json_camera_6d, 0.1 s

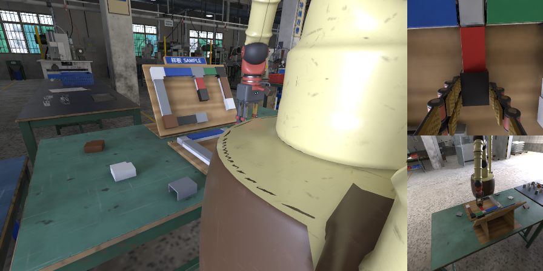R 159 -9 749, -2 94 35, 83 -18 52, 41. Base. Camera 307, 2 -93 -36
{"arm": {"position": [0.159, -0.009, 0.749], "rotation": [-0.552, -0.305, 0.776, 0.833, -0.178, 0.523], "gripper": 0.041}, "base": [0.000, 0.000, 0.000]}

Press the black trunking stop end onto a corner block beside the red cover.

{"arm": {"position": [0.159, 0.002, 0.753], "rotation": [-0.552, -0.306, 0.775, 0.833, -0.179, 0.523], "gripper": 0.032}, "base": [0.000, 0.000, 0.000]}
